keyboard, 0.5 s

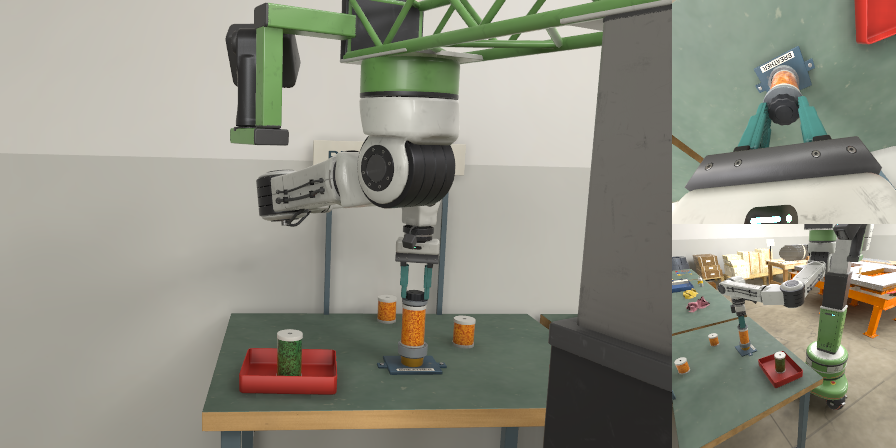R 190 349 1337, 0 100 0, -99 0 16, 40. Base. Camera 1376, 0 15 99, 100 -3 0

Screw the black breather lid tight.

> e62 x10
